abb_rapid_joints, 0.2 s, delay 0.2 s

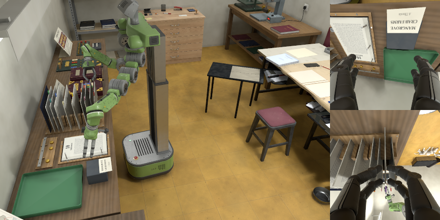R joints 4 -35 82 83 119 -156 -82, 407 -42 201, 7 70 -71, -99 10 0, 9, tips 18 -13 146, 18 13 146, -18 13 146, -18 -13 146. L joints 59 76 5 22 67 -129 -104, 484 700 200, 28 -19 -94, 13 98 -16, 126, tips 18 74 147, 18 -74 147, -18 -74 147, -18 74 147. Torso joints 684. Base. Camera 402 1860 1208, -24 -77 -58, -95 31 -1
T_ROB_R: MoveAbsJ [4.2,-35.3,82.2,82.8,118.9,-156.1,-81.8], vmax, fine, tool0;
T_ROB_R: g_MoveTo 9.4;
T_ROB_R: Set_thumb [18.5,-12.9,146.2];
T_ROB_R: Set_index [18.4,12.5,145.9];
T_ROB_R: Set_middle [-18.4,12.7,146.3];
T_ROB_R: Set_ring [-18.4,-13.0,146.4];
T_ROB_L: MoveAbsJ [58.8,75.8,4.9,22.4,66.8,-129.3,-103.6], vmax, fine, tool0;
T_ROB_L: g_MoveTo 126.1;
T_ROB_L: Set_thumb [18.4,74.0,146.6];
T_ROB_L: Set_index [18.4,-74.1,146.5];
T_ROB_L: Set_middle [-18.4,-74.1,146.5];
T_ROB_L: Set_ring [-18.4,74.0,146.6];
Set_torso [684.4];
Set_base [0.0,0.0,0.0];

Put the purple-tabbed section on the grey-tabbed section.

T_ROB_R: MoveAbsJ [0.1,-32.4,77.6,85.5,113.4,-151.3,-82.7], vmax, fine, tool0;
T_ROB_R: g_MoveTo 11.2;
T_ROB_R: Set_thumb [18.5,-13.6,146.2];
T_ROB_R: Set_index [18.4,13.7,146.7];
T_ROB_R: Set_middle [-18.4,13.7,146.3];
T_ROB_R: Set_ring [-18.4,-13.9,146.3];
T_ROB_L: MoveAbsJ [58.7,75.9,4.7,22.4,66.7,-129.2,-103.7], vmax, fine, tool0;
T_ROB_L: Set_ring [-18.4,74.1,146.5];
